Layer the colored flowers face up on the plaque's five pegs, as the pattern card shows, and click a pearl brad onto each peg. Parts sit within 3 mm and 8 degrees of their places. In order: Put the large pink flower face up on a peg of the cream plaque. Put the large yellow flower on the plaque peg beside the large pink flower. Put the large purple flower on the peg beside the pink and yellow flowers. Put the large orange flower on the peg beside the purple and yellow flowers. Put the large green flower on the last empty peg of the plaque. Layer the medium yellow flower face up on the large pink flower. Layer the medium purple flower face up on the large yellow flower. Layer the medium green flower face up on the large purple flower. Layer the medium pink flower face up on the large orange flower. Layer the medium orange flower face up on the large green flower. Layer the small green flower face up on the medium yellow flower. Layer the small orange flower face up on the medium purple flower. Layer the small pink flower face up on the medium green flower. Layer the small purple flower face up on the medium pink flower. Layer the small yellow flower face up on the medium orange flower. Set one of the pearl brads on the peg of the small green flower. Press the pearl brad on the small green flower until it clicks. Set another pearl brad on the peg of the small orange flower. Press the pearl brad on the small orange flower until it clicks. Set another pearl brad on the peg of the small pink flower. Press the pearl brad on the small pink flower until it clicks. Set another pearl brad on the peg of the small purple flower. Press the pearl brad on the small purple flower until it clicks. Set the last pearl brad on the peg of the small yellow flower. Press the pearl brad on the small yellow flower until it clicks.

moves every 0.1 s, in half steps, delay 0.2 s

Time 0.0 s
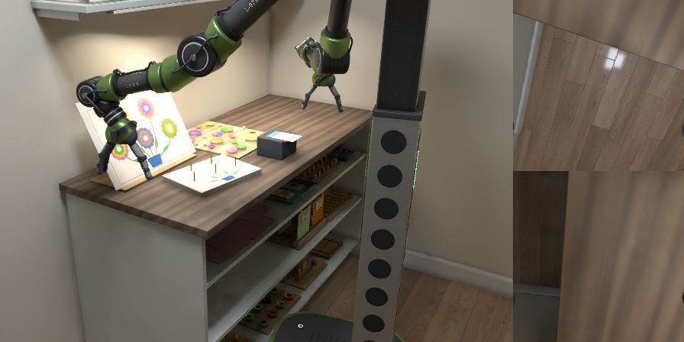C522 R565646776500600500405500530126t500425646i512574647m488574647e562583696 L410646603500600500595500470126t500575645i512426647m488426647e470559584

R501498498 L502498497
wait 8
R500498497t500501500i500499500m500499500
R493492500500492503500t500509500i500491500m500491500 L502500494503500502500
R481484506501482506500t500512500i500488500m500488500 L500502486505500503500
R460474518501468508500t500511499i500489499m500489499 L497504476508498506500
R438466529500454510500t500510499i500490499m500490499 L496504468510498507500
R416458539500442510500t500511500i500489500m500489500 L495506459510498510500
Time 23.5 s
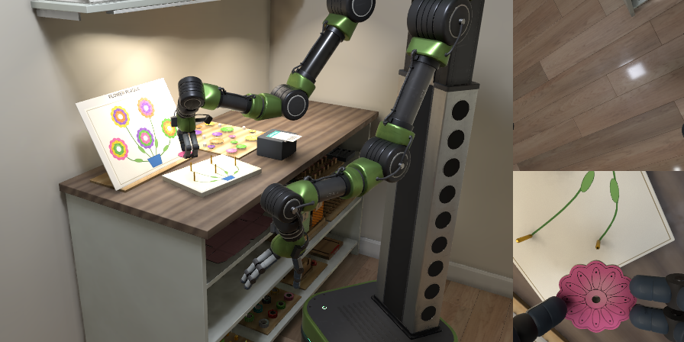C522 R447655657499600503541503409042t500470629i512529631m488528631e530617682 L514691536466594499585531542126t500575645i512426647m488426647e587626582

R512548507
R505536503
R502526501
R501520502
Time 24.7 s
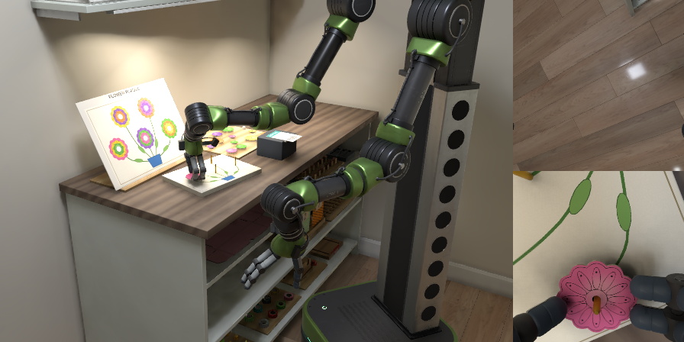C522 R451675658500600503541503409042t500470629i512529631m488529631e533620684 L514691536466594499585531542126t500575645i512426647m488426647e587626582

hold
R502498501t500503499m500497499
R502496501t500501500i500499500m500499500
R502492501t500499500i500501500m500501500
R501488502498500501500t500498500i500503500m500503500
R501472502t500497500
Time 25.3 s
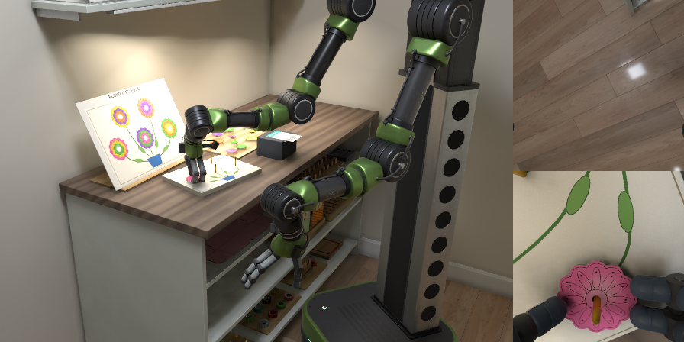C522 R451676658500600503541503409042t500470629i512529631m488529631e533620684 L514691536466594499585531542126t500575645i512426647m488426647e587626582

R504456505499502502500t500498500m500503500
R511436524499504502500
R520428550498508501500m500501500
R531434589500510500500
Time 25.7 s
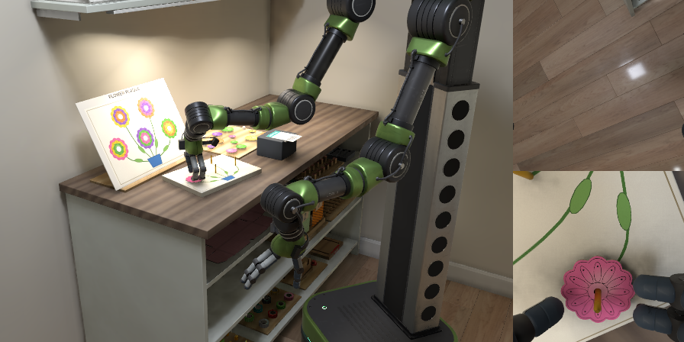C522 R451671658499600502541502409048t500467629i512532631m488532631e534621684 L514691536466594499585531542126t500575645i512426647m488426647e586626582

R541448617499512498500
R551464639499510498500
R555476647499510498500
R558484648500510500500
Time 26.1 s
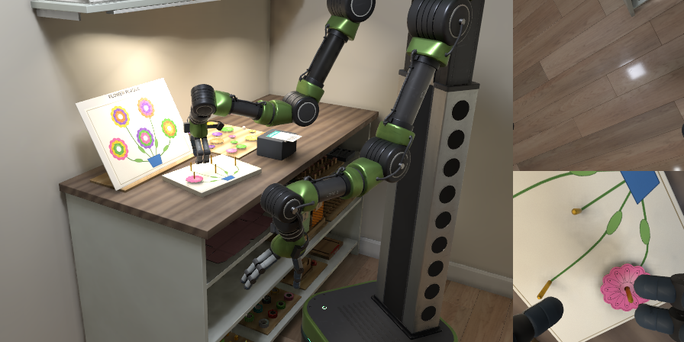C522 R456661673499600501535502407048t500467629i512532631m488532631e540625692 L514691536466594499585531542126t500575645i512426647m488426647e587626582

R558490648500508500500
R558496648500508500500
R560500647502506499500
R560506647502506499500
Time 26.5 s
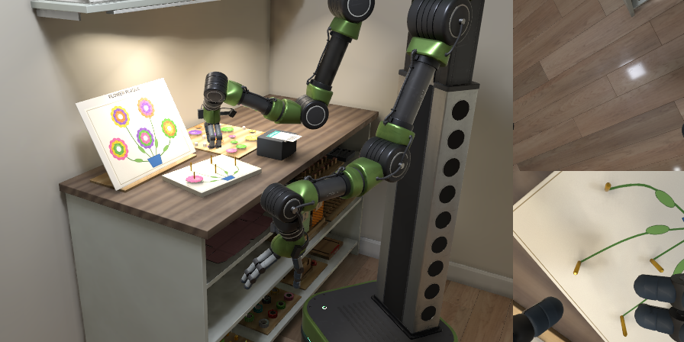C522 R465658697499600500531500405048t500467629i512532631m488532631e551630702 L514691536466594499585531542126t500575645i512426647m488426647e586626582

R562510647502506499500
R562514647500506500500
R561516645500506500500
R561522645502506499500
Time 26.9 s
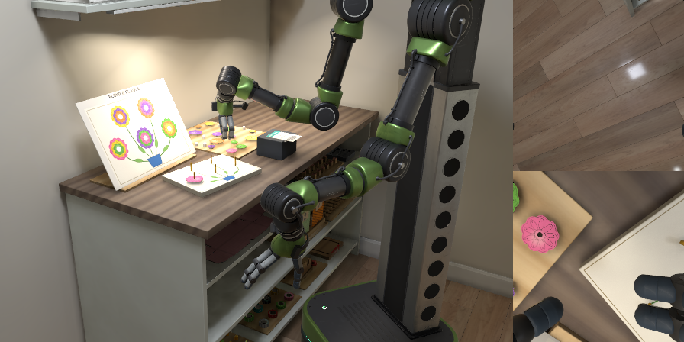C522 R474659722499600500527500404048t500467629i512532631m488532631e562633708 L514691536466594499585531542126t500575645i512426647m488426647e586626582

R561526643
R561532643502504499500
R561538639500504500500
R556542626
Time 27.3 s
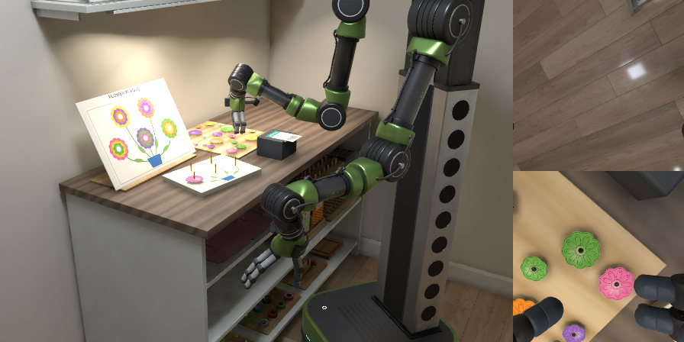C522 R484663746500600500524500403048t500467629i512532631m488532631e569634710 L514691536466594499585531542126t500575645i512426647m488426647e586626582

R551546608
R537544579
R525540553502502499500
R514526527
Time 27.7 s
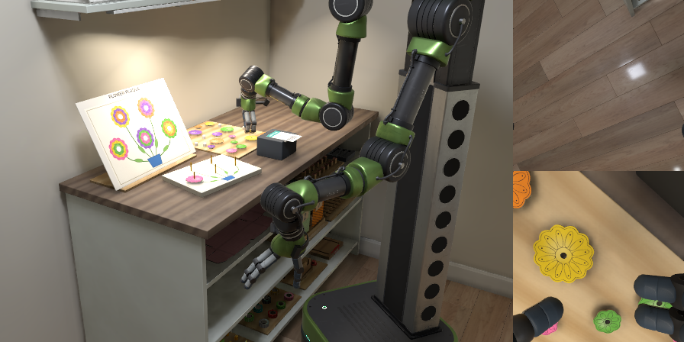C522 R493670767500600499523499403048t500467629i512532631m488532631e572634711 L514691536466594499585531542126t500575645i512426647m488426647e586626582

hold
R503502503
hold
hold
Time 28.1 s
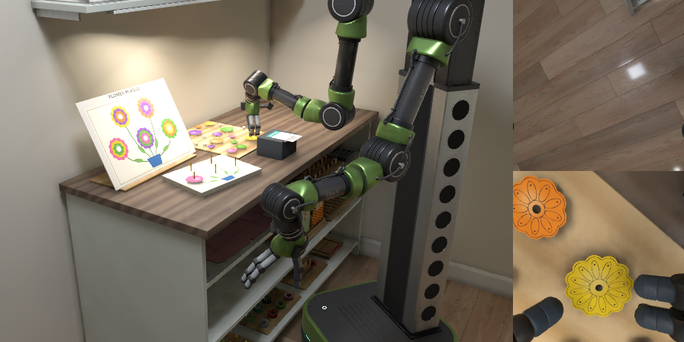C522 R495674772500600500522500402048t500467629i512532631m488532631e572634711 L514691536466594499585531542126t500575645i512426647m488426647e586626582

hold
hold
hold
R501498498
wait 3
R502514499
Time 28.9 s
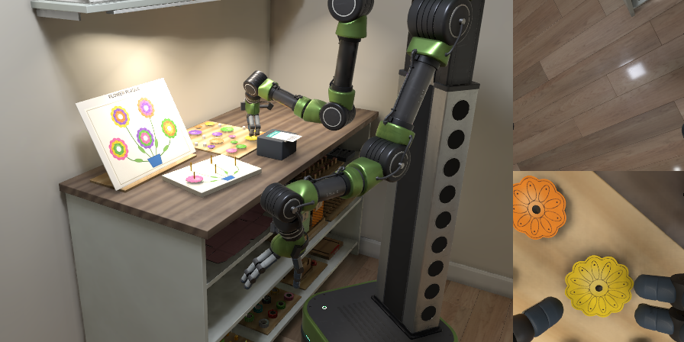C522 R495674771500600500522500402048t500467629i512532631m488532631e572634711 L514691536466594499585531542126t500575645i512426647m488426647e586626582

R501528498
R501530498
R500522500
hold
hold
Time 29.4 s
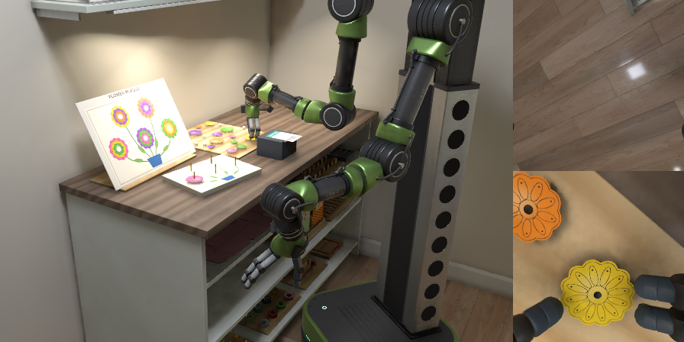C522 R495678771500600500522500402048t500467629i512532631m488532631e573634710 L514691536466594499585531542126t500575645i512426647m488426647e586626582

R502500499
hold
hold
hold
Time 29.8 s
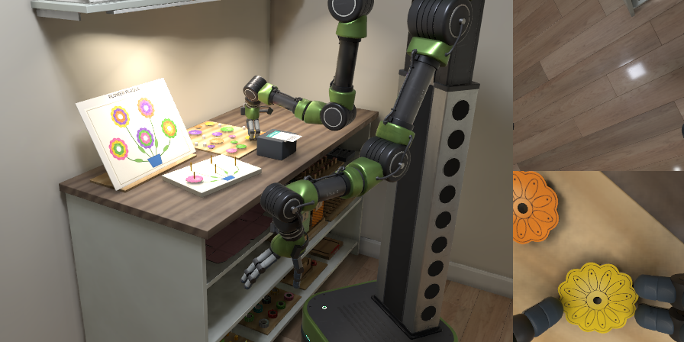C522 R495679771500600500522500402048t500467629i512532631m488532631e573634710 L514691536466594499585531542126t500575645i512426647m488426647e586626582

Rt500504500i500496500m500496500
Rt500505500i500495500m500495500
Rt500505500i500495500m500495500
Rt500501500i500499500m500499500
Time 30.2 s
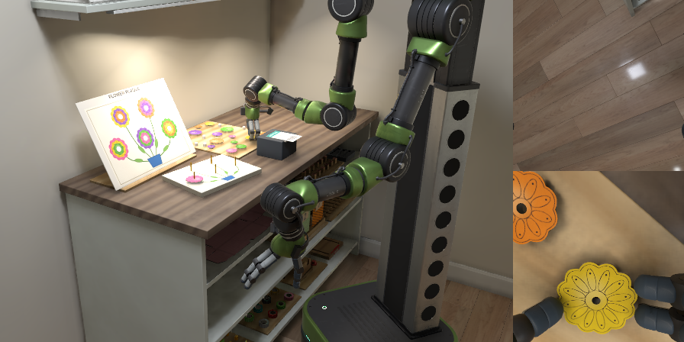C522 R495679771500600500522500402045t500469629i512531631m488531631e573634710 L514691536466594499585531542126t500575645i512426647m488426647e586626582

Rt500503498i500498499m500498499
Rt500506497i500497498m500497498
hold
Rt500506498i500496499m500496499
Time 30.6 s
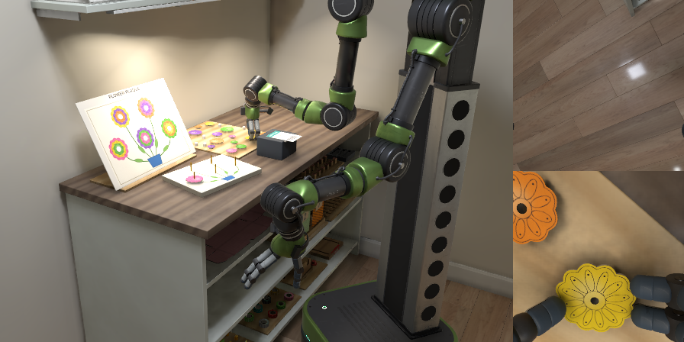C522 R495679771500600500522500402043t500469630i512529631m488529631e573634710 L514691536466594499585531542126t500575645i512426647m488426647e586626582

Rt500503500i500498500m500497500
hold
hold
R499480498
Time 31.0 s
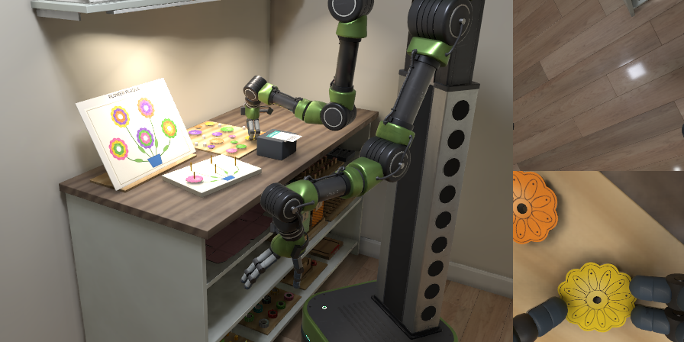C522 R495679771500600500522500402042t500470629i512529630m488529631e573634710 L514691536466594499585531542126t500575645i512426647m488426647e586626582

R497460488
R482440464501500502500
R467432432
R449432400
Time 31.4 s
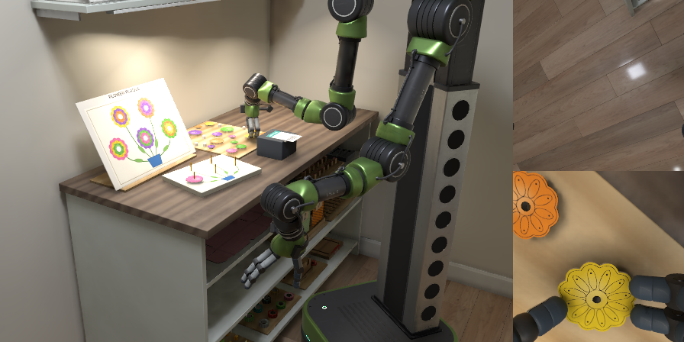C522 R494674769500600500522500402042t500470630i512529631m488529631e572634710 L514691537466594499585531542126t500575645i512426647m488426647e586626582

R437436376
R427446363500500500500
R421454358
R419464357500500500500
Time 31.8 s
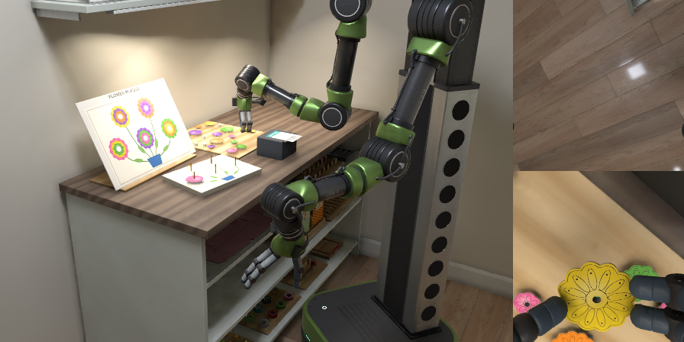C522 R484663751499600501522501402042t500470630i512529631m488529631e568633711 L514691536466594499585531542126t500575645i512426647m488426647e586626582

R419470357
R416476355
R414480356
R414484356500500500500t500504498m500498499
